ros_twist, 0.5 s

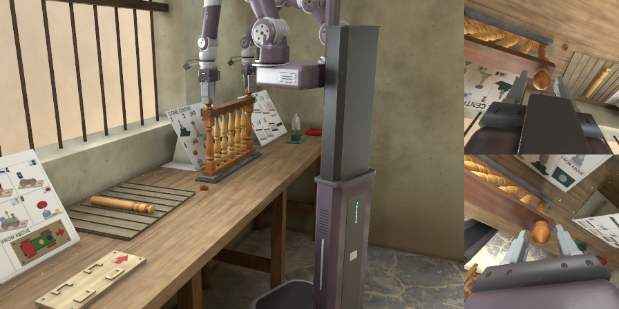R 505 -126 1157, -1 -2 -100, 90 -44 0, 56. L 347 249 1158, 0 1 -100, -51 86 1, 56. Base. Camera -983 1286 1378, 73 -64 -26, -66 -75 -1

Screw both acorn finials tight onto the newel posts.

right_twist: {linear: {x: -0.049, y: -0.022, z: 0.095}, angular: {x: 0.00, y: -0.02, z: 0.01}}
right_gripper: {position: 0.056}
left_twist: {linear: {x: -0.074, y: -0.031, z: 0.090}, angular: {x: 0.00, y: 0.02, z: 0.00}}
left_gripper: {position: 0.056}
cmd_vel: {linear: {x: 0.000, y: 0.000}, angular: {z: 0.000}}
